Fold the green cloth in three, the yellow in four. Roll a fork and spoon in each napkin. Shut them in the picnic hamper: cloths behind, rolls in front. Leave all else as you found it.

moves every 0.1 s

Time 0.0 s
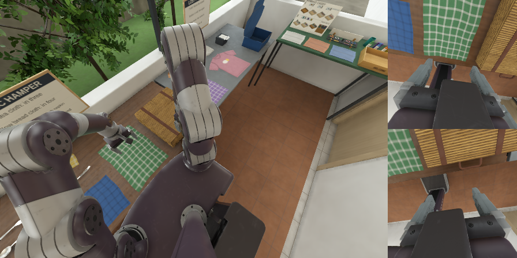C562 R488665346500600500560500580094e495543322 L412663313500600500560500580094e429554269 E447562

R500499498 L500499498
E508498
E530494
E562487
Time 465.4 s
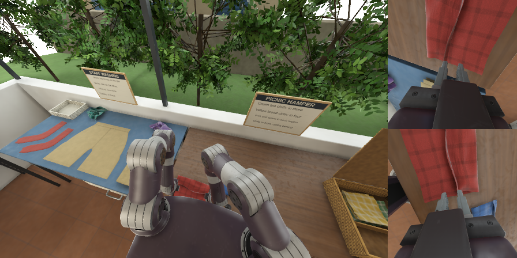C548 R523728306488596524530481593028e520609311 L467730323503596526472526408028e468610333 E515548

R493499479483500493500 L494499479482500503500
R493501478485500493500 L494500478483500502500
R494504479488500494500 L495504479487500501500
R495507482491500496500 L495507482491500501500
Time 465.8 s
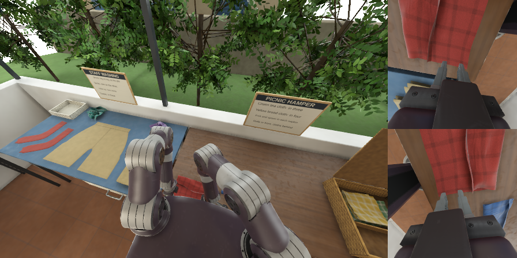C548 R521729298498600504529496596028e514605308 L465731315501600505471505404028e467607335 E515548

R497507486494500497500 L497507487494500501500
R498505491 L498505491496500501500
R499503495 L499502495
R500501497499500500500 L500500497
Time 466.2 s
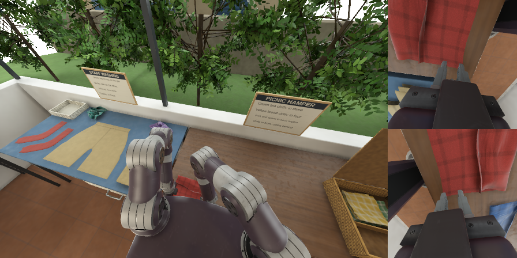C548 R520731294500600501528499596028e510607307 L464733312500600500471500404028e466609335 E515548

hold
R501499499
hold
hold
R499503498 L500503496
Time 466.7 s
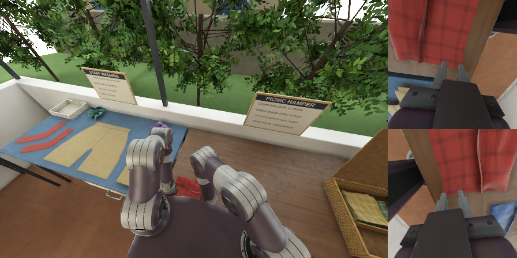C548 R520731294500600500529500596028e511607307 L464733312500600500471500404028e466610335 E515548

R497508496 L500508493
R496511496 L500511493
R497512496 L499511495500500500500
R499510497 L499509496
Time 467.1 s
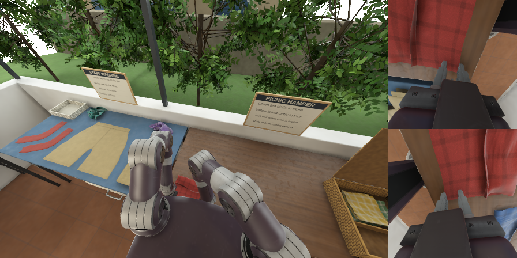C548 R518736293500600500529500596028e509611306 L464738309500600500471500404028e465615335 E515548

R500509498 L500507498
R500506499 L501505499
R501504499 L501504499
R501502499
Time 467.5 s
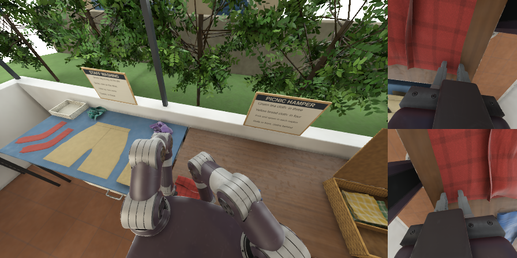C548 R518739293500600500528500596028e508614305 L464740309500600500471500404028e465618335 E515548

L501500499
hold
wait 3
R501500499501500500496 L501500499500500500496
hold
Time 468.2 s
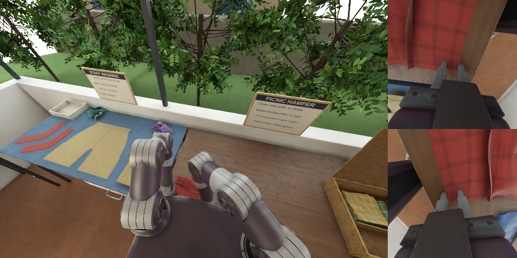C548 R518739293500600500529500596024e508614306 L464740309500600500471500404024e465617335 E515548

hold
hold
hold
R500501499500500500496 L500500499500500500496
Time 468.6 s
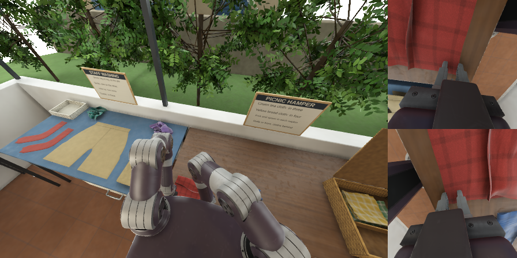C548 R518739293500600500529500596024e508614305 L464740309500600500471500404024e465617335 E515548

hold
hold
L501500500
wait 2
R501500499500500500496 L500500499500500500496
